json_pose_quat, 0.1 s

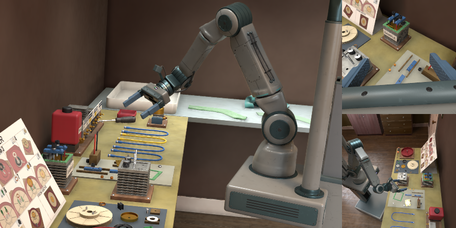R 576 16 1070, 53 68 -51, 83 -55 13, 110. Base. Camera -163 1778 1533, 31 -92 -24, -94 -34 8
{"arm": {"position": [0.576, 0.016, 1.070], "rotation": [0.182, -0.751, -0.439, -0.458], "gripper": 0.110}, "base": [0.000, 0.000, 0.000]}

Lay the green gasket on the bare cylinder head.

{"arm": {"position": [0.572, 0.015, 1.011], "rotation": [0.182, -0.747, -0.498, -0.402]}}
